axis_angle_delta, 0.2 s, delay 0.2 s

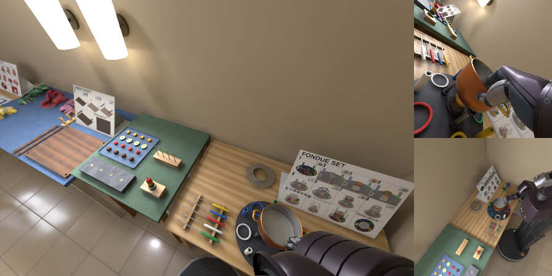R 118 -328 161, 39 -5 -92, 92 2 39, 0, tips 14 33 104, 18 44 106, 3 43 104, -10 45 102, -22 52 92. Base. Head -17 47. Camera 124 -27 823, 65 -20 -73, -29 -96 0

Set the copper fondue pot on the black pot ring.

position: 0.0 0.0 -0.4; rotation: -0.21 -0.91 0.37 0.6; thumb: 0.2 3.3 -1.9; index: -0.2 -1.9 -0.9; middle: 0.1 -0.5 -0.3; ring: 0.0 -0.2 -0.1; little: 0.0 -0.2 0.0
base: 0.0 0.0 0.0
